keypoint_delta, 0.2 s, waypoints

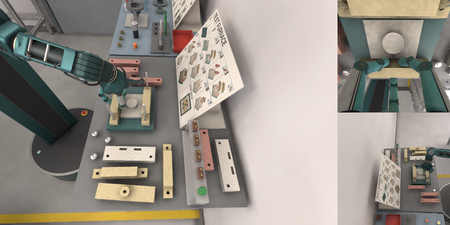R -170 541 387, -6 100 -1, -48 -3 -88, 32, tips 0 -21 152, 18 10 151, -27 15 153. Base. Camera 605, 4 85 53, 100 -5 0

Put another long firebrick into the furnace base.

R499502500504500504500500496t500499500i501501500m499500500 B500500501
